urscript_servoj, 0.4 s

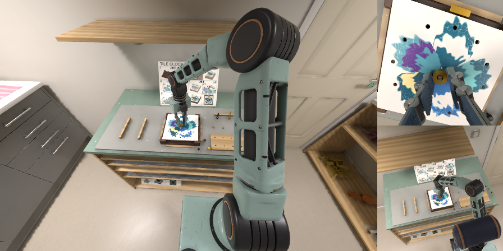R joints -2 35 31 99 -22 52 10, 488 213 939, 0 -1 -100, 54 -84 0, 24. Torso joints 358. Base. Camera -2 140 1491, 65 4 -76, 6 -100 0
servoj([-0.0406, 0.6154, 0.5328, 1.7259, -0.3847, 0.9131, 0.1680])
rq_move(210)
set_torso([0.358])
set_base([0.000, 0.000, 0.0000])

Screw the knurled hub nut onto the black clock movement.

servoj([-0.2159, 0.5717, 0.2963, 1.7287, -0.2219, 0.8782, 0.9770])
rq_move(228)
